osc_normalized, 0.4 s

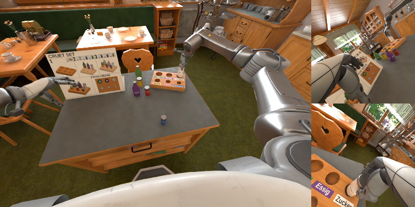R 805 -332 933, 0 0 -100, 95 -33 0, 37, tips 14 24 134, 25 77 135, 6 77 136, -11 71 131. L 555 360 1004, 35 -24 -91, -75 51 -43, 104, tips 9 10 133, 25 -113 134, 6 -113 135, -11 -113 131. Base. Camera 130 -12 1385, 61 -10 -79, -17 -99 0

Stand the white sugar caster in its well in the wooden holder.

[0.015, 0.026, -0.010, 0.000, 0.000, 0.000, 0.57, 0.000, -0.013, 0.007, 0.000, 0.008, 0.001, 0.000, 0.000, 0.000, 0.000, 0.000, 0.000, 0.000, 0.000, 0.000, 0.000, 0.000, 0.000, -1.00, 0.000, 0.000, 0.000, 0.000, 0.000, 0.000, 0.000, 0.000, 0.000, 0.000, 0.000, 0.000, 0.000, 0.000, 0.000]
